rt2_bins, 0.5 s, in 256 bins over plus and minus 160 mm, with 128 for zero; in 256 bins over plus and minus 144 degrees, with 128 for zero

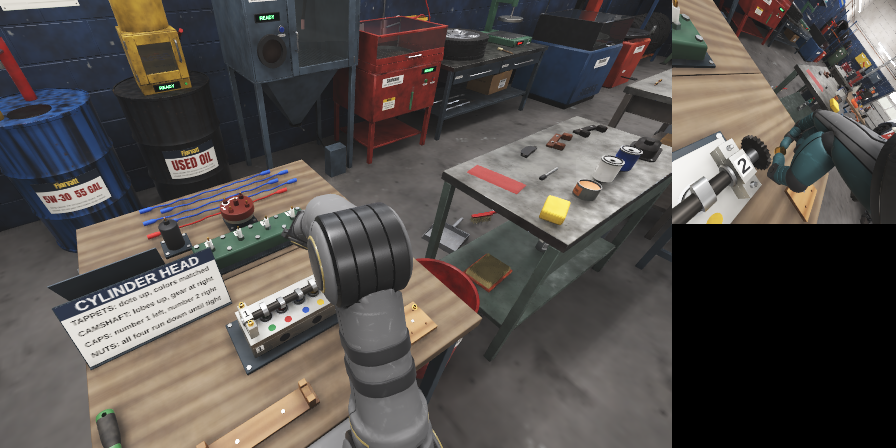R 468 -194 150, -1 0 -100, 26 -97 0, 4, tips 15 27 90, 16 48 92, 6 38 54. Base. Camera 11 113 753, 64 -41 -65, -54 -84 0

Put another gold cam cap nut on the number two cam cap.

0 143 138 106 128 128 129 255 128 128 128 128 128 128 128 128 128 128 128 128
